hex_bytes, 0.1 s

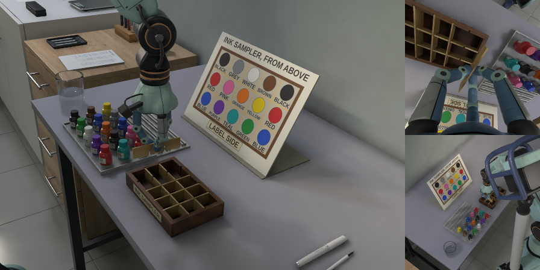R -81 498 803, 0 100 -1, -44 1 90, 0, tips 0 -10 145, 5 3 145, -6 4 145. Base. Camera 1343, 2 51 86, 100 -4 0

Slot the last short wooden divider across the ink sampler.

81A79B8657F980278BDB4800800800800800800800800800800800800
